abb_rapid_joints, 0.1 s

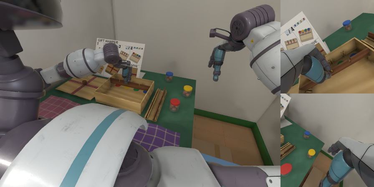R joints 101 75 -43 113 -106 85 -147, 689 -440 1080, -1 0 -100, 100 0 -1, 119, tips 21 -14 152, 30 130 154, 6 130 155. L joints 98 35 -62 112 43 -91 59, 758 42 889, -2 -2 -100, -100 8 2, 0, tips 21 -49 153, 30 -68 154, 7 -69 154. Torso joints 338. Base. Camera 28 -269 1376, 77 23 -60, 29 -96 1
T_ROB_R: MoveAbsJ [101.3,75.1,-43.2,112.6,-105.8,85.0,-147.5], vmax, fine, tool0;
T_ROB_R: g_MoveTo 119.0;
T_ROB_R: Set_thumb [21.3,-13.6,151.9];
T_ROB_R: Set_index [30.0,129.6,153.6];
T_ROB_R: Set_middle [5.7,130.2,154.5];
T_ROB_L: MoveAbsJ [97.8,34.6,-62.0,111.5,42.9,-90.7,59.5], vmax, fine, tool0;
T_ROB_L: g_MoveTo 0.0;
T_ROB_L: Set_thumb [21.4,-48.9,152.7];
T_ROB_L: Set_index [29.9,-68.1,154.1];
T_ROB_L: Set_middle [6.5,-68.7,154.3];
Set_torso [338.2];
Set_base [0.0,0.0,0.0];

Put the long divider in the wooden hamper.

T_ROB_R: Set_thumb [21.2,-13.5,151.9];
T_ROB_L: MoveAbsJ [97.2,34.7,-62.2,111.4,42.3,-90.2,59.5], vmax, fine, tool0;
T_ROB_L: Set_thumb [24.4,-74.6,142.2];
T_ROB_L: Set_index [28.9,-52.6,147.5];
T_ROB_L: Set_middle [6.8,-59.9,149.8];
Set_base [0.1,0.0,0.0];
